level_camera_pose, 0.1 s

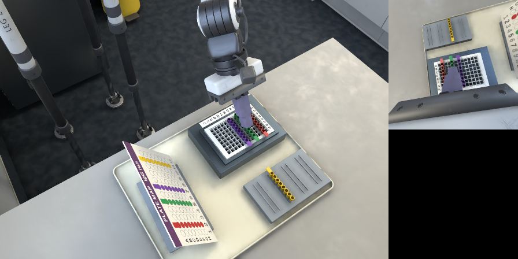R 112 606 393, 30 84 -46, -84 0 -55, 0. Camera 679, 0 85 52, 100 0 0
R528652348530584454416500445000

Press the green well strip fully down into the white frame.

R528653348
